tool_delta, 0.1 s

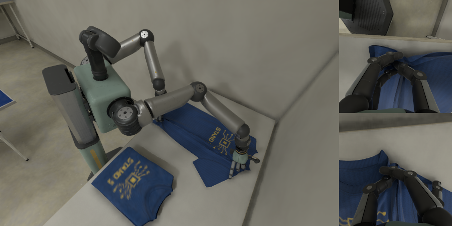R 482 923 441, 25 95 -18, -56 -1 -83, 1, tips 0 -6 144, 23 -22 133, 0 12 146, -23 93 137. L 0 923 786, 1 100 1, 58 -1 82, 2, tips 0 3 144, 23 7 141, 0 -17 147, -23 1 144. Base. Camera 942, 5 74 67, 100 -7 0

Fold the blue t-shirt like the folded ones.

R499501502500500500499t500527482i500502502m500473486r500493504 L501499502500500500498t500473481i500503498m500520492r500512494 B500500500
